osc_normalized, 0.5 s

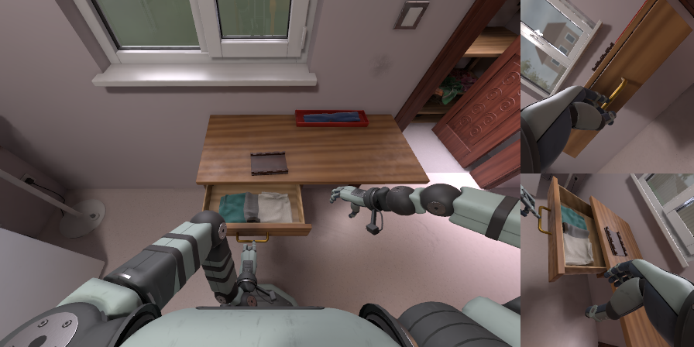R 409 -272 908, -1 0 -100, 77 64 0, 59, tips 12 4 105, 18 75 106, 3 75 105, -11 76 102. L 307 28 716, 48 0 -88, -88 0 -48, 4, tips 14 -43 101, 17 -81 107, 4 -38 104, -10 -58 102. Base. Head 0 55. Camera 124 -3 1514, 57 0 -82, 0 -100 0

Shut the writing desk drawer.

[0.000, 0.000, 0.000, 0.000, 0.000, 0.000, -0.48, 0.000, 0.000, 0.000, 0.000, 0.000, 0.000, 0.000, 0.000, 0.000, 0.000, 0.000, 0.000, -0.024, 0.000, 0.023, 0.000, 0.000, 0.000, 0.75, 0.000, 0.000, 0.000, 0.000, 0.000, 0.000, 0.000, 0.000, 0.000, 0.000, 0.000, 0.000, 0.000, 0.000, 0.000, 0.000, 0.000]
